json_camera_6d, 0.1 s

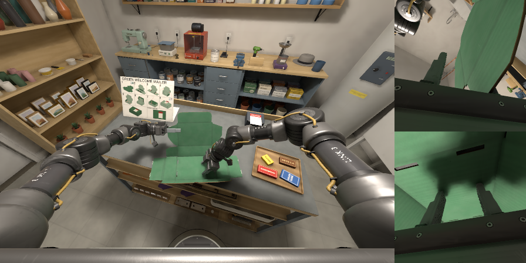R 37 206 745, -42 63 65, 3 73 -68, 56. L -104 -12 748, 100 1 7, -7 -21 98, 48. Base. Head 0 47. Camera 703, 0 -68 -73
{"right": {"position": [0.037, 0.206, 0.745], "rotation": [0.905, 0.267, 0.332, 0.034, 0.731, -0.681], "gripper": 0.056}, "left": {"position": [-0.104, -0.012, 0.748], "rotation": [-0.027, 0.978, 0.206, -0.071, -0.207, 0.976], "gripper": 0.048}, "base": [0.000, 0.000, 0.000], "head": [0.000, 0.820]}

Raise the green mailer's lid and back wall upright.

{"right": {"position": [0.037, 0.210, 0.747], "rotation": [0.906, 0.266, 0.330, 0.034, 0.731, -0.682], "gripper": 0.056}, "left": {"position": [-0.095, -0.012, 0.717], "rotation": [-0.240, 0.891, 0.385, -0.052, -0.407, 0.912], "gripper": 0.041}, "base": [0.000, 0.000, 0.000], "head": [0.000, 0.819]}
